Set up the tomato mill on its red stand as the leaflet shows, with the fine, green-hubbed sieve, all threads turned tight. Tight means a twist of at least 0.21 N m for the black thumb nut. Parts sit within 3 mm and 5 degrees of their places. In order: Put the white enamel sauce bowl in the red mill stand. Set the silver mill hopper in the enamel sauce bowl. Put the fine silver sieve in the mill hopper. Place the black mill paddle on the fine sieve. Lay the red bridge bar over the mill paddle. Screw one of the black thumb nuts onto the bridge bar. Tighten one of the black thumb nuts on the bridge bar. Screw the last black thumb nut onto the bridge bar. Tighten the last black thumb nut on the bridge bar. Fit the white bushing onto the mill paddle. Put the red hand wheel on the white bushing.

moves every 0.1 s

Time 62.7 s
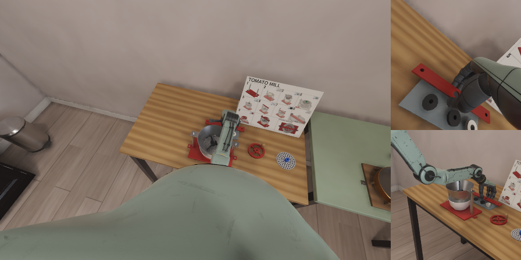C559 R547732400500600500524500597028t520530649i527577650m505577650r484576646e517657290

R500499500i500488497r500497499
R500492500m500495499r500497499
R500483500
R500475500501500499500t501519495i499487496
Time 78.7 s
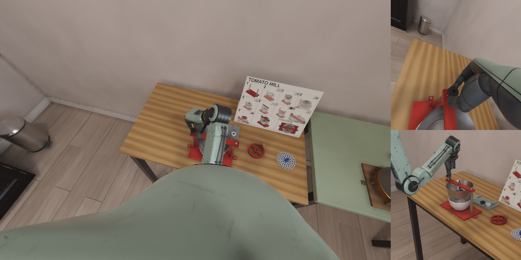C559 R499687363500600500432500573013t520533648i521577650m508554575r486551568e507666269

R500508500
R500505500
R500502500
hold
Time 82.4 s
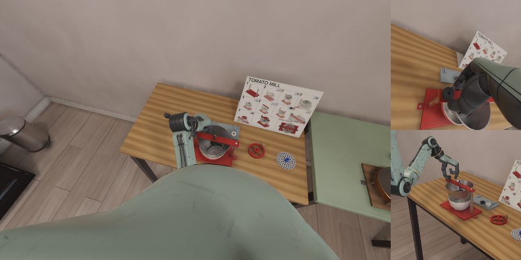C559 R503690363500600499568501573024t514525648i520584650m508552588r486549579e499667260

R479500519500494499500r500500501
R480499519501494500500t507505500r500500501
R478500501501494500500t508509500
R478501479501494500500t505508500
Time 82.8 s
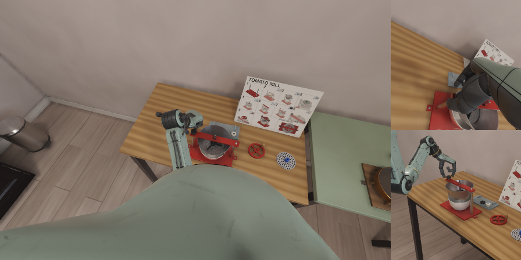C559 R494690365501600500561500579021t521528649i520584650m508552589r486549580e498667264

R497500476501493501500t501502500
R518499483500493501500t498499500
R524500484500494500500
R523501483499494500500
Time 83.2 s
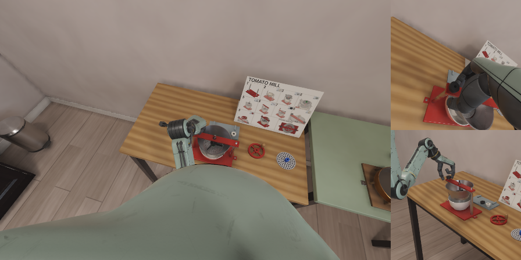C559 R499690358500600500552500585023t520528649i520589650m508553589r486549580e500668253

R522500503499494500500i500493499
R518499524500494500500i500494500
R499500524500493500500i500498500
R481501514500493499500i500501500
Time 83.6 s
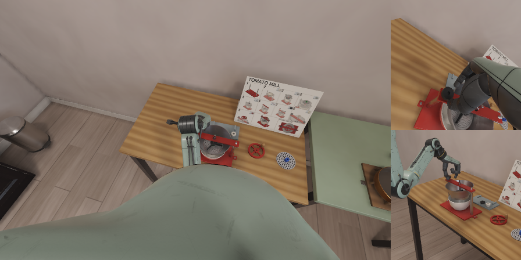C559 R502690364500600499543501590022t515526649i520583650m508553589r486549580e501668257

R474500512501494499500
R474500512501494500500t507504500
R478500494501494501500t508509500
R486501474500494501500t505508499
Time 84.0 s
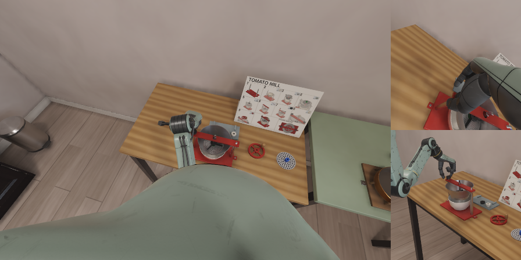C559 R493690364500600500534500594021t520528649i520584650m508553589r486549580e500668258

R505500477500493500500t501502500
R521499489500493500500t499499500
R528500492500494500500t498498500
R527500491500494500500i499494499
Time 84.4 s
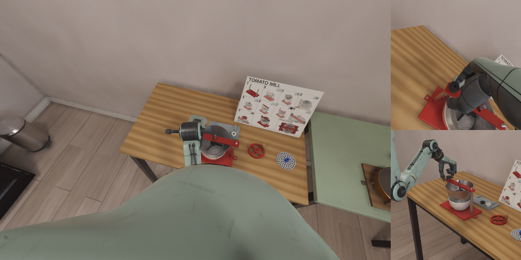C559 R501690358500600500524500597023t520528649i520589650m508553589r486549580e502668250

R520500509500494500500i499492499
R510500529500494500500i500495500
R493500523500494500500i500499500
R478500507500494500500i500501500
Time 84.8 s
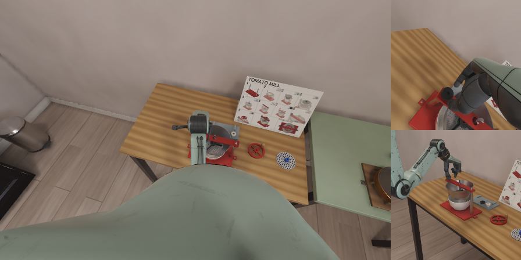C559 R502690366500600500514500599023t515526648i520583650m508553589r486549580e502668256

R471500503500493500500
R471500503500493500500t507504500
R481500488501494500500t509509500
R495501471501494500500t505508500
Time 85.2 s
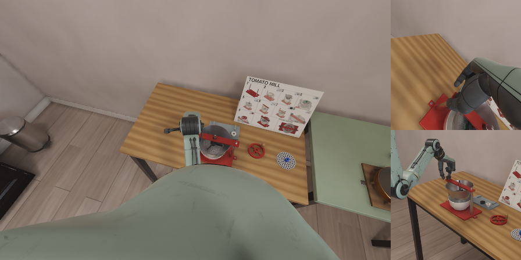C559 R493690362501600500504500600021t521528649i520584650m508553589r486549580e502668255

R511500479500494501500t500502500
R524499496500494501500t498499500
R529500501500494500500
R529500500499494500500i499494499
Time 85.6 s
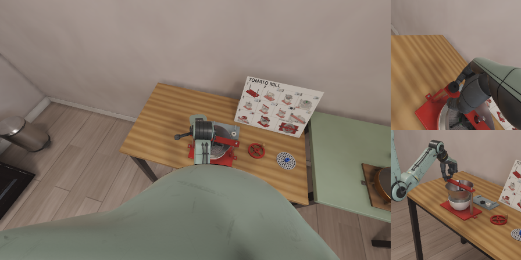C559 R502690359500600501494499600023t520528649i520589650m508553589r486549580e502668251

R516500515499494500500i500492499
R501499530500494499500
R486499519500493499500i500499500
R476500500500493500500i500501500
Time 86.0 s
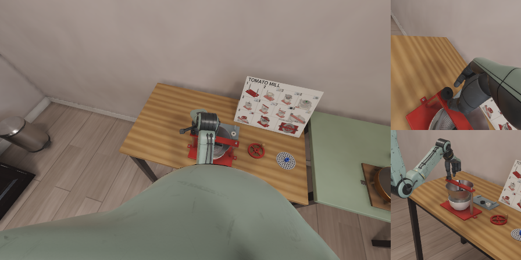C559 R501690366501600500483501599022t515526648i520583650m508553589r486549580e503668260

R472500494500494500500
R472500494501494501500t507504500
R485501483501494501500t508508500
R503501471500494500500t505508499
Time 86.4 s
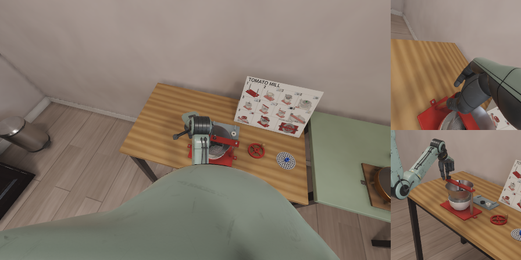C559 R493690360501600500473500596021t521528649i520584650m508553589r486549580e503668256

R517500483500493500500t500502500
R524499503500493501500t499499500
R528500510499494500500t498498500
R528501509499494500500
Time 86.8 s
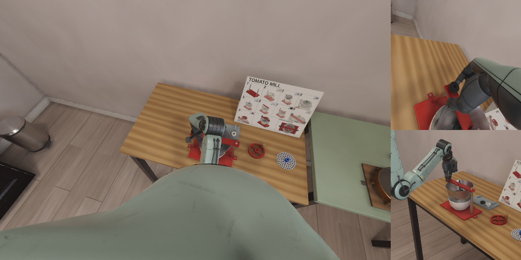C559 R503690360500600500463500593023t520528649i520589650m508553589r486549580e504668256

R512501519499494500500i499492499
R492499529500494500500i500495500
R481499514500494499500i500499500
R478500493500494499500i500501500
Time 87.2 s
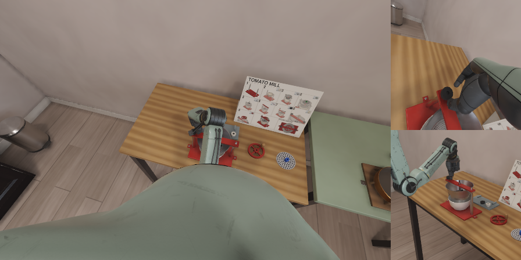C559 R500690367501600499454501589022t516526648i520583650m508553589r486549580e505667265

R475500486501494500500
R475500486501493501500t506504500
R492500479500493501500t507508500
R512501473500494500500t505508500
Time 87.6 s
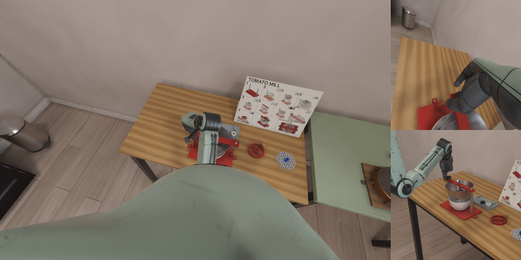C559 R494690359501600500445500584021t520528649i520584650m508553589r486549580e504668260

R520501490500494500500t501502500
R521500510499493501500t499499500
R525499518499494500500
R525500514500494499500i499495500
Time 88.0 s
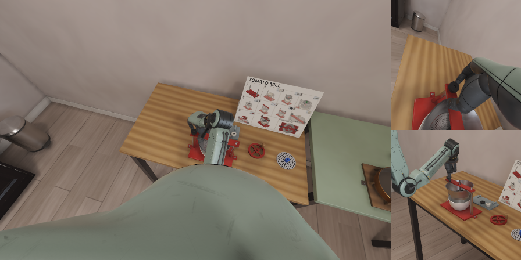C559 R504690362500600500437500578023t520528649i520589650m508553589r486549580e507667264

R504500507500494500500i500492499
R481499501500495500500t499500500
R480500499500497500500t499500500i500498500
hold
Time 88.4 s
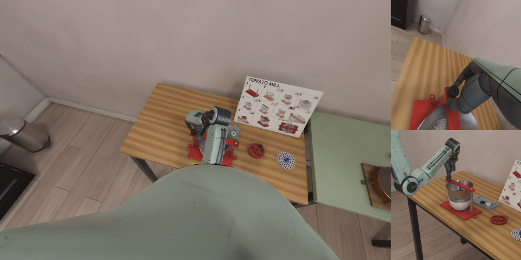C559 R499690363500600500432500573021t519528649i520583650m508553589r486549580e507666267

R499500501500500500500i500501500
hold
R501500498
R498500484
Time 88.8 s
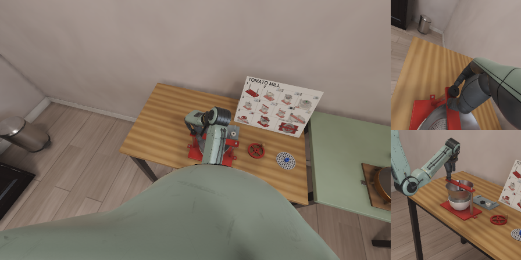C559 R498690362500600500432500573021t519528649i520584650m508553589r486549580e506666266

R497499474
R503500490
R511500513
R521500521i499496500
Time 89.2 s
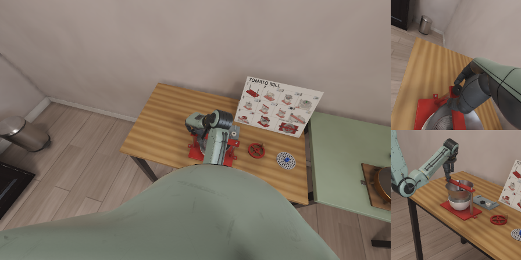C559 R501690361500600500432500573024t519528649i520590651m508553589r486549580e507667264

R524501520i499493499
R505500522i500491499
R482499523
R477500506i500501500
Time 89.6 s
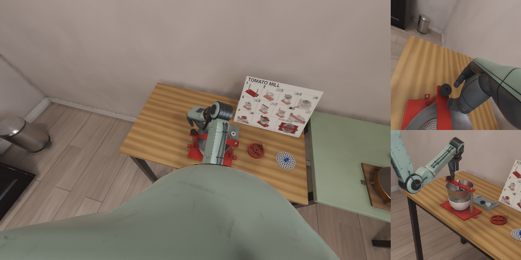C559 R499690369500600500432500573020t519528649i520582650m508553589r486549580e507665273

R481500487
R480500481
R479500482t506503500
R496500478t508508500
